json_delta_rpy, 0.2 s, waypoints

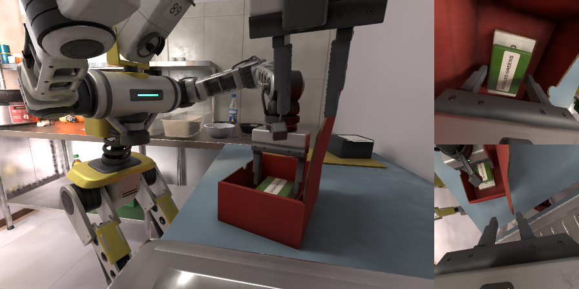R 586 -164 238, -1 26 -97, 100 3 0, 39. L 506 19 54, 0 1 -100, -100 -3 0, 79. Base. Camera 637 -424 249, -53 81 -24, 83 55 1

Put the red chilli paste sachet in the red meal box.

{"right": {"position": {"x": -1.1, "y": -0.3, "z": 1.2}, "rotation": {"roll": -0.3, "pitch": -0.3, "yaw": -0.4}}, "left": {"position": {"x": -16.5, "y": 61.1, "z": 60.0}, "rotation": {"roll": 0.2, "pitch": 0.0, "yaw": 0.5}}, "base": {"forward": 0.3, "left": 0.0, "turn_left": 0.0}}
